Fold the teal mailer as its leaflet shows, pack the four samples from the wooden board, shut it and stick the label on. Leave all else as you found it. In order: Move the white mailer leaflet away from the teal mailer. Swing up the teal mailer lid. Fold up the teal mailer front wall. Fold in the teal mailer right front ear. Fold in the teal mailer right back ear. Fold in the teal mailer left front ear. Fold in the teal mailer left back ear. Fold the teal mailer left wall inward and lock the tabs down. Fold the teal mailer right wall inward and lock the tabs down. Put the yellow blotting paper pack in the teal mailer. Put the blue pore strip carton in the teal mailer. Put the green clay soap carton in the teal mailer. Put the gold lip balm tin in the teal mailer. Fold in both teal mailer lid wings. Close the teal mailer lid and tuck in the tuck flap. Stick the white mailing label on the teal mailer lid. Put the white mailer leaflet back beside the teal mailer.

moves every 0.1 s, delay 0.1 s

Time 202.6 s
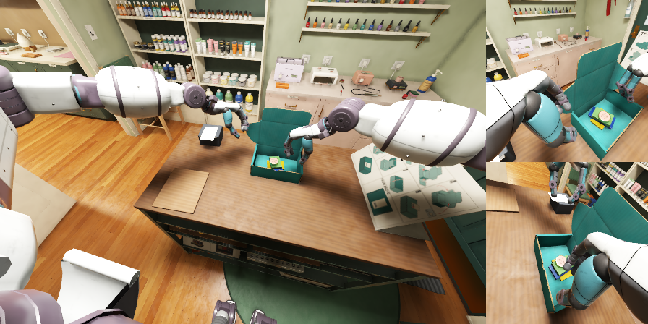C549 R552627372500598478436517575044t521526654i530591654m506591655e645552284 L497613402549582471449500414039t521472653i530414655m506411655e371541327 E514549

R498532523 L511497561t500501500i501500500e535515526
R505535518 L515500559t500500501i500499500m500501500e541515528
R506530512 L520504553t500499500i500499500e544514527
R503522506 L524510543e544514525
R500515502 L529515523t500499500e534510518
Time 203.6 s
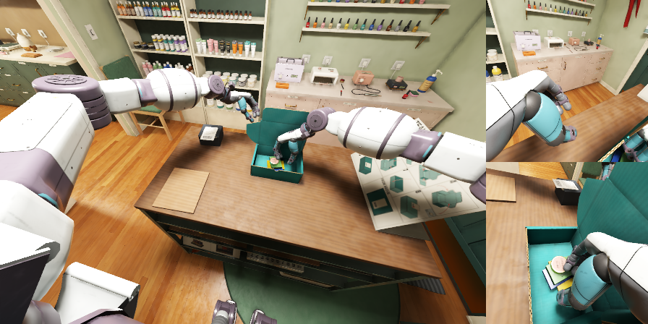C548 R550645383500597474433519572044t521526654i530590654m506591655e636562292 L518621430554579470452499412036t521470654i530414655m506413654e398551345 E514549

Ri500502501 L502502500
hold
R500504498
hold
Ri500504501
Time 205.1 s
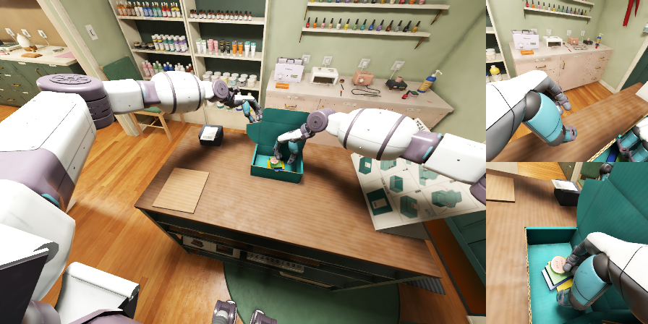C548 R550645384499597476433518572043t521526654i530588654m506591655e637562292 L519622429554579471453500412036t521470654i530414655m506413654e398551345 E514549

Ri500510502 L479497474504493498500
L481498468505495498500
Ri499511502 L490500469e479476488
L500502471e490476494
Ri500512502 L506502475500501500500e496478497
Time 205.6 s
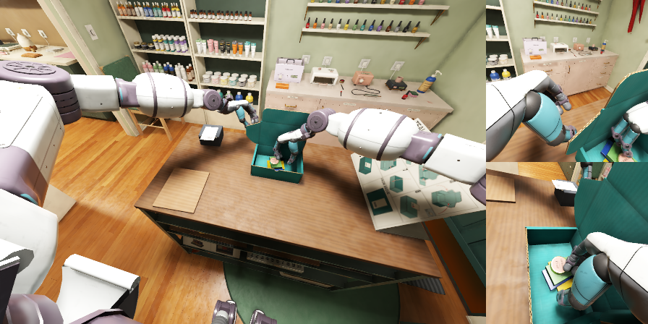C548 R550645384499597476433517572043t521526654i530589654m506591655e637562292 L513621416558579480459507409035t521469653i530414655m506413654e386539339 E514549

L510503478t501502500e500485500
L513502483t501504500e503493502
Ri500513502 L516502488e504502503
L518501492499499501500t501502501i500503500m500502500e504508503
Ri501514502 L517502495499496500500t502498500m500501500e505507503
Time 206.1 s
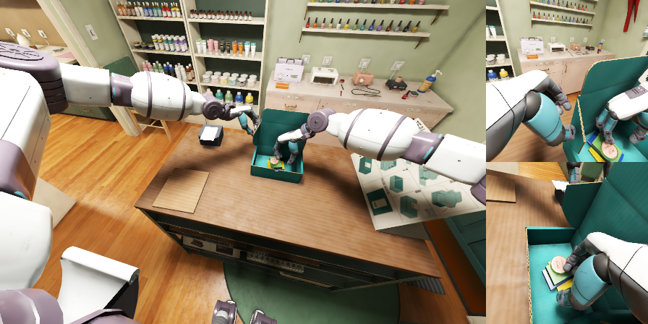C548 R550645383499597476433517572044t521526654i529589654m506591655e637562292 L517622406557579480459507409035t520469653i530414655m506413654e386536339 E514549

L515502497500494500500t503490498i500507498m500503499e504507502
L513500499500492499500t503479495i500513497m500507498e499518500
Ri500514501 L511500501500491499500t503479494i500513496m500507498e495530497
L508501503500491499500t505472490i500518494m501509497
Ri500515501 L508500504500492499500t503480492i500517494
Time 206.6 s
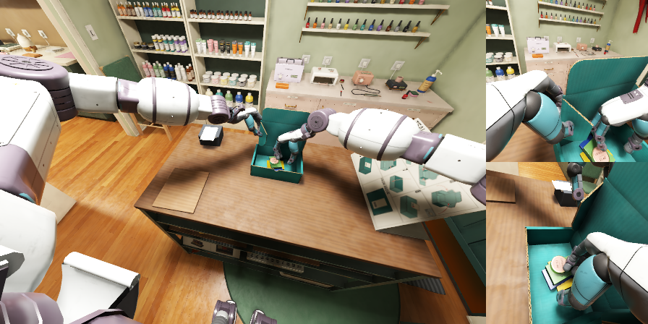C548 R550645383499597476433517572044t521526654i530589655m506591655e637562291 L523622405560579486469506405012t521455650i530423653m506421652e385545338 E514549

L508500504500493499500t503482494i500517495m500506499
L507499504500494499500t501487495m500504499
Ri500515502 L506499503t502486495i500515495m500504499
L506499503t502483494i499516494m500506499
Ri501515502 Li499516494
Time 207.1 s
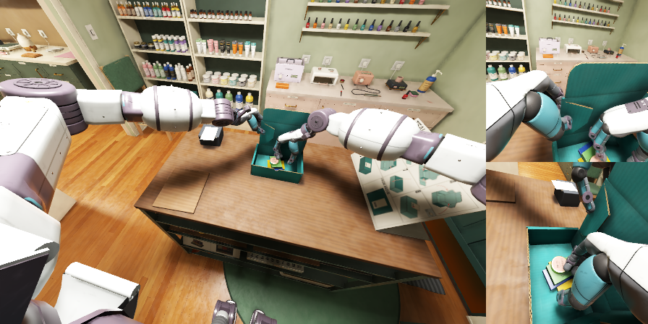C548 R551645384499597475433517572044t521526654i529590654m506591655e637562291 L525622406561579492479506402000t521448649i530429652m506427651e386551338 E514549

Ri501515501 Lt502482493i499517493m500506498
Lt503481492i500518493m500507497
Ri501516501
hold
hold
hold
Ri501515501 Li501518493m501508497
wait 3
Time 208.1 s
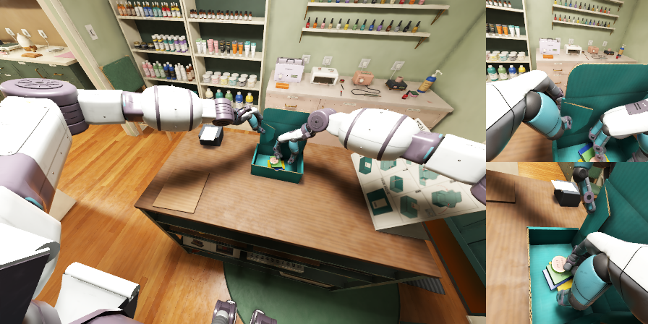C548 R551645384499597476433517572045t521526654i530591654m506591655e637562291 L525622406562578492479507402000t521449650i531430653m506429652e386551338 E514549

Lt501485495i499513495m500506498
Lt500495498i499505498m500502499
Lt500500499i500499500m500499500
L503501500500501500500t501500500
Ri501514502 L501502499500502501500
Ri501513502 L498502499500504501500
L496502500500507501500t501501499i500500499m500499499
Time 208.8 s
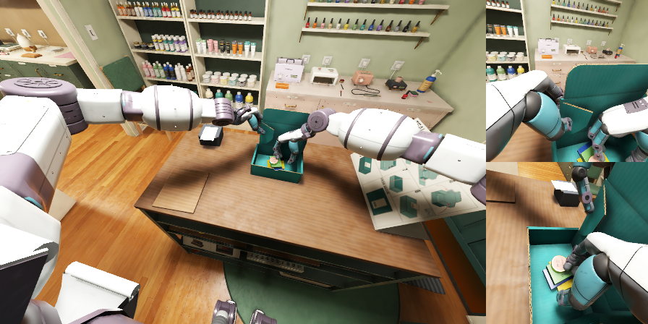C548 R550645384499597476433517572045t521526654i530592655m506591655e637562292 L525621405561579491476507403005t520451650i531426654m506426653e385549338 E514549

L494503501500509501500t501506500i500496500m500495500
R500510498i500512501 L492502502499510501500t502506501i499500500m500498500
R499498494 L491503501499511501500t502510502i499498500m500496500
R498484490 L488500506500510500500t502515502i499494499m500492500e513454506
R497467481i501507500 L475495511t501517502i499491499m500490501e495477496
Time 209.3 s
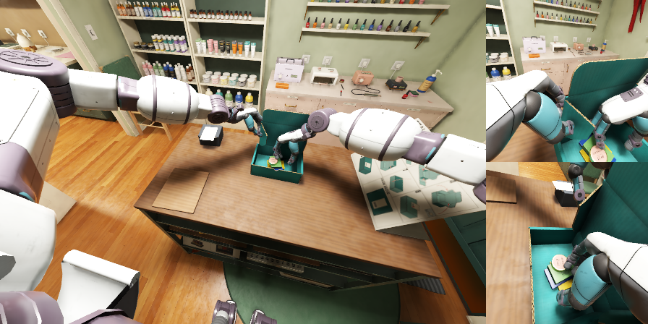C549 R550643380499597474433519572050t521526654i530602656m506591655e638561290 L521622404558579480460506409024t522463652i530419654m506419653e388534339 E514549

R499455471501502499500i500493499e520472482 L463487512t500510501m500495501e473504483
R514462459506507499500i500489499e534474460 L466470507t499502501i500498501m500499501
R532476453512513498500i500489499e545482439 L479449504500500501500
R549487451516516498500e549490422 L494432505501499504500
R555494454517516498500t500501500i500498500m500498500e542497419 L504435502501498509500i500501500
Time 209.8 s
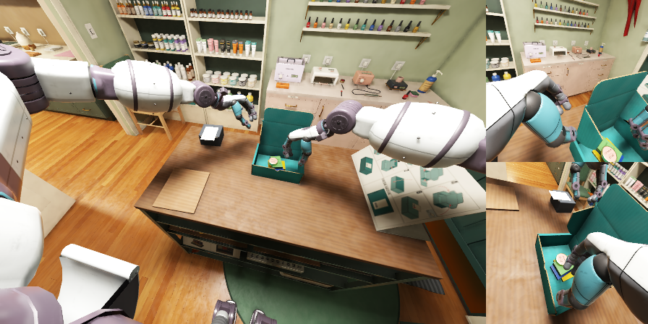C549 R561626363500599490445509583045t521526654i530591655m506591655e657550267 L509603409557580481459507409037t521471653i530413655m506414654e379529332 E514549

R552494478510505498500t500502500i500496500m500497500e526495443 L516447500502496516500t500499500e515457503
R545489507501491498500t500505499m500498499e510489478 L523459498504493523500e531456511
R541488529496482497500t500502500i500498500m500498500e499487506 L527471498505490528500e548451517
R541488540494479497500t500504500i500497500m500497500 L534473499506489533500e566451523
R542486548495481497500t500505499i500495499m500498500 L545473496507489533500t500497500i500502500m500502500e580460526
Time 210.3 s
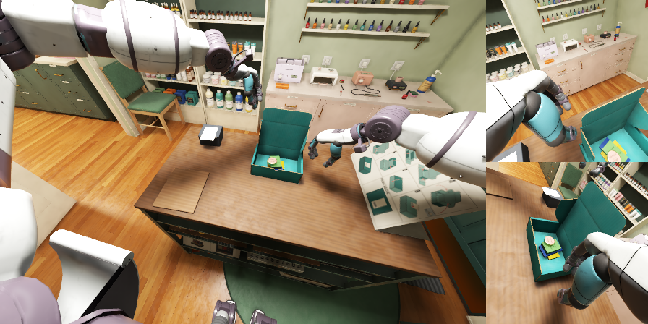C549 R584621366505600496435506576038t521529653i530588655m506587654e663546255 L517583408524597492470499405036t521470653i530414655m506414654e394506337 E514549

R535490554497487499500t500500499i500499500m499500500 L558482489506491526500t500496500m500501500
R526496558499494499500t500502500i500498500m500497500 L565494486504495516500t500499500i500501500
R516499562500497499500t500507499i499495499m500497499 L565503486502498508500t500498500i500503500m500503500e572490515
R506500561500494499500t500498501i499500500m501500500 L555507489t500492498i500505499m500503499e558496511
R492505553500483499500t500499500i500500501m500499500 L532505494t499500500i500501500m499500500e533498505
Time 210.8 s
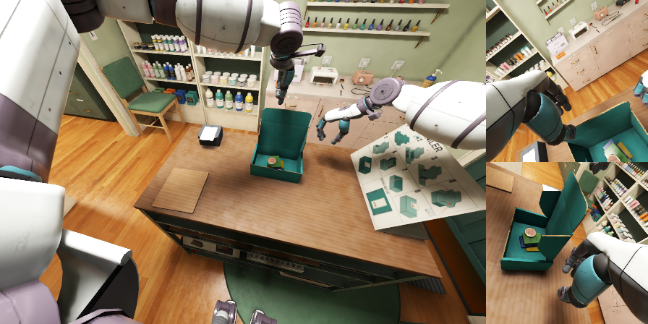C549 R596617395506600494424508565027t522535652i529582654m506584654e649548277 L545579403499600498478498402028t522466653i530418654m506417654e429497346 E514549

R483510539500476499500t500505499i500497500m500498500 L511505498t499500500i500501500m500500501
R486507522501482498500t500499500i501500500m500501500 Lt501495499i500504499m500502500
R493502507t500499501i500501500m500500501 Lt500501500i500500501m500501500
Rt500497501i500502500 Li500499501m500501500
Rm500499500 Li500497501
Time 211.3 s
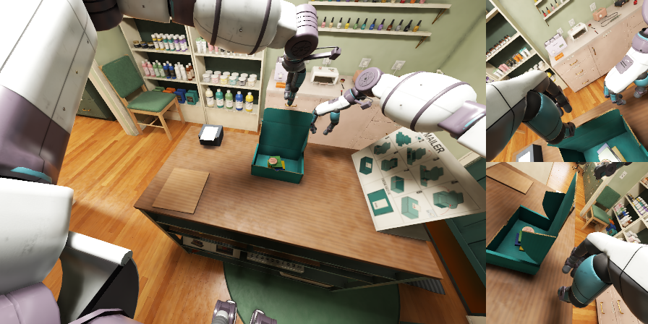C549 R592619405508600496412509546031t521532653i530583655m506584655e640552290 L548579402499600498478498402026t521464653i530419655m506418654e433497346 E514549

hold
hold
hold
R498502501 L498502502
R499502501 L498502501
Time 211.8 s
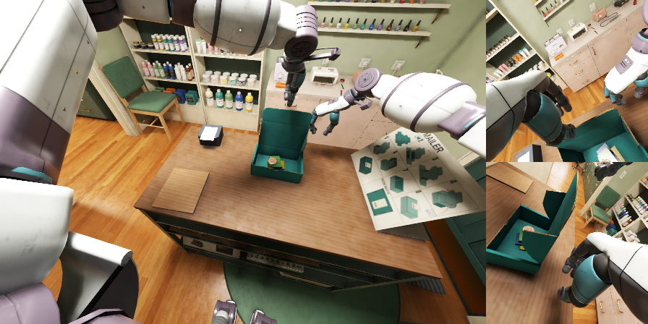C549 R592620405508600496412509546030t521533653i530583654m506583654e639552290 L548580402499600498478498402028t521466653i530418655m506418655e433497346 E514549

hold
hold
hold
hold
R479515505495497508500 L500512496503500499500t500499501i500503500m500502500
R459530510490495515500e465527530 L500522491506501498500t500496501i500505500m500504500
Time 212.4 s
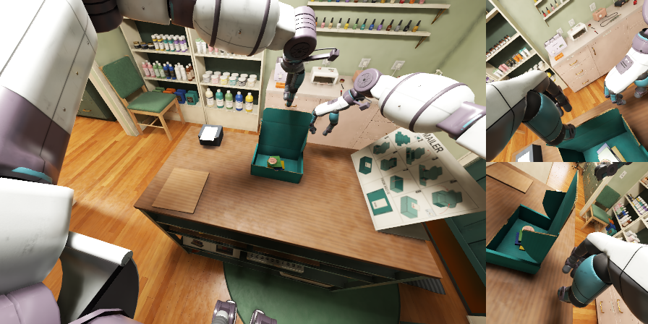C549 R591620405508600496412509546030t521533653i530583654m506583654e637554292 L548580403499600499478498402028t521466653i530418655m506418655e432498347 E514549

R444543513487493519500e449537540 L500527493505501499500t500495500i500506500m500505500
R446540515488493517500 L499521500t501495499i500504499m500502499
R452533509492495513500 L500517502501500500500t501487496i500509497m500505498
R461530499495497508500 L500518500t500497500i500502500m500503500
R470524492498499504500 L501511498t500499501i500502501m500503501e502504502
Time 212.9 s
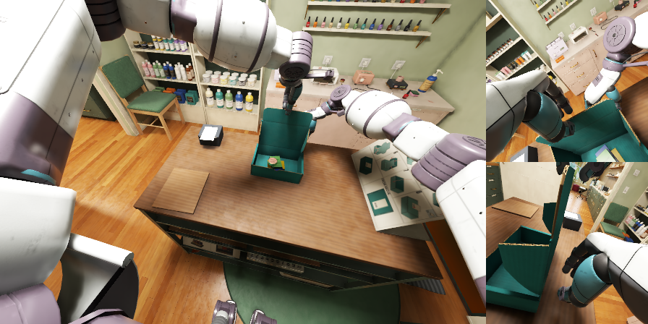C549 R566638409482596477407491536030t521533653i530583654m506583654e615570307 L548591400501600504478504403010t522456652i530427653m506424653e433503348 E514549

R474519490 Lt500502502i500501501m500503501e501499500
R485512492 Lt500497500i500505500m500505500
Lt500495500i500505500m500505500
R500502500 Lt500495500i500505500m500505500
L499501501t500496500i500505500m500505500
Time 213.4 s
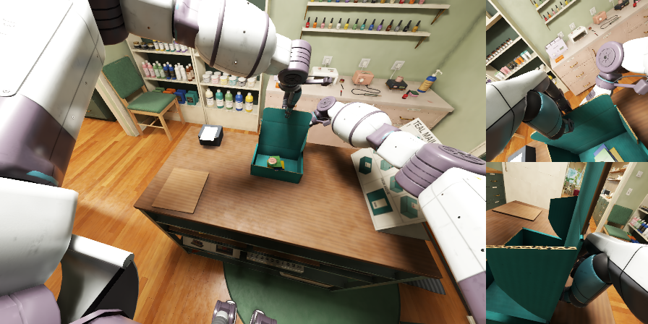C549 R557644406480595476407490536030t521533653i530583654m506583654e614574307 L548593401501600505477505403003t522454653i530431655m506430655e433503349 E514549

Lt500499500i500503500m500502500
R500500500 Lt501488496i500508497m500503498
Lt502475490i499515493m501507496
Lt504467485i499520490m501510495
Lt504469486m501509495
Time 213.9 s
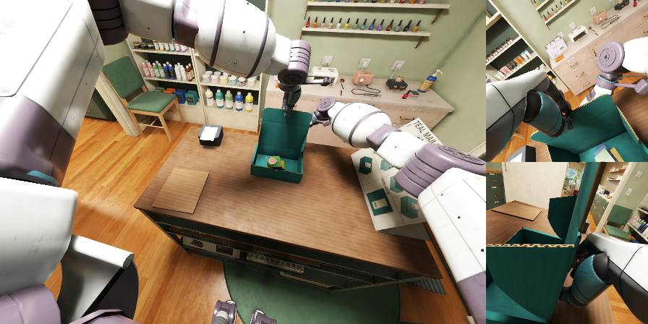C549 R556645406480595476407489536030t521533653i530583654m506583654e614574307 L548593401501600505477505403000t522451653i529434654m506433654e432503349 E514549

R501498500 L500498499t504469486i501521490m500511495
R501497499 L501497498
Lm501510495
hold
hold
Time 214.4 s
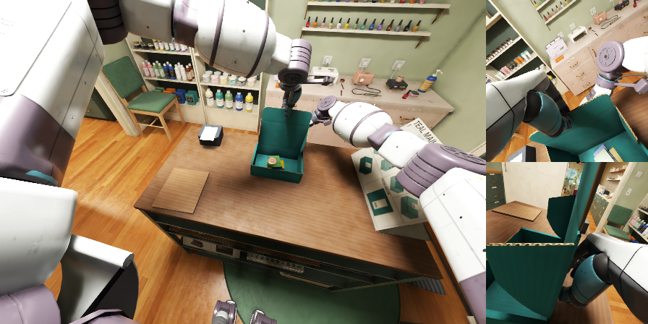C549 R557644406480595476407489536030t521533653i530583654m506583654e614574306 L548592400501600505477505403000t520451652i525434654m506433654e432503349 E514549

hold
L499501496513500497500e500490496
L499502491526500494500e500493497
L499504485534500493500e502505502
L498509481535500492500e507521508
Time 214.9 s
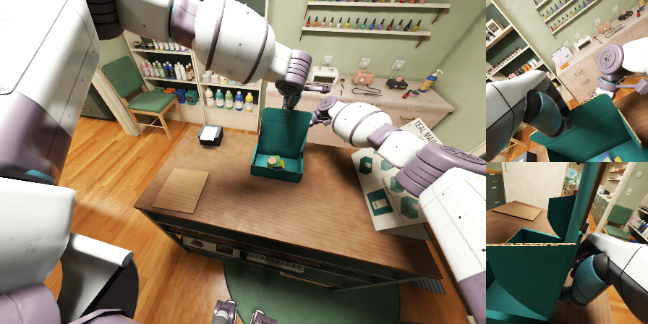C549 R557644406480595476407489536030t521533653i530583654m506583654e614574306 L548592399506596526478527406000t520451652i525434654m507433654e432501348 E514549

L496514479536500492500e514530511
L497516480536500492500i504523490e516544514
L498520482534500492500e512566516
L498524485529500493500e506579514
L498527490525500495500e503578509
